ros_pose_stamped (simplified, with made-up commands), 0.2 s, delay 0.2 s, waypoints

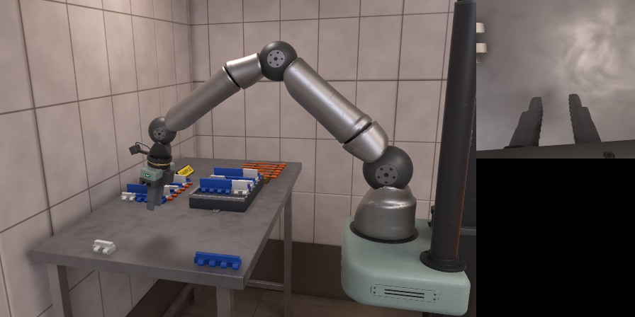R 674 5 98, 20 -3 -98, -10 -99 0, 28. Base. Camera 149 1017 507, 25 -94 -24, -97 -25 -2
pose: {position: {x: 0.6740, y: 0.0045, z: 0.0982}, orientation: {x: 0.993, y: -0.050, z: 0.103, w: 0.007}}
gripper: {position: 0.0280}
base: {forward: 0.0000, left: 0.0000, turn_left: 0.000}

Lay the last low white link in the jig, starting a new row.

pose: {position: {x: 0.7267, y: 0.0887, z: 0.0764}, orientation: {x: 0.995, y: -0.038, z: 0.090, w: 0.003}}
base: {forward: 0.0001, left: 0.0002, turn_left: 0.000}
